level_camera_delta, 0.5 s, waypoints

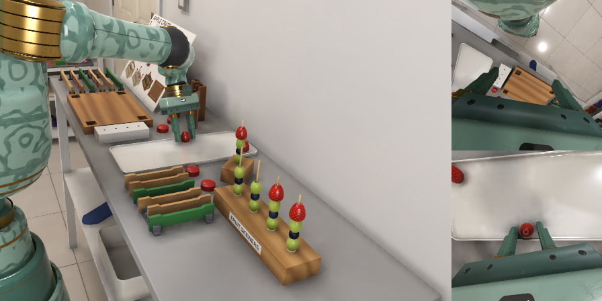R -78 527 1174, 23 93 -29, -78 0 -62, 40. L -457 266 1143, 0 100 0, -74 0 67, 110. Base. Camera 548, 4 43 90, 100 -8 0

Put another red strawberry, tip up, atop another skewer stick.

R501500500500500500485 L500500500 B500500500
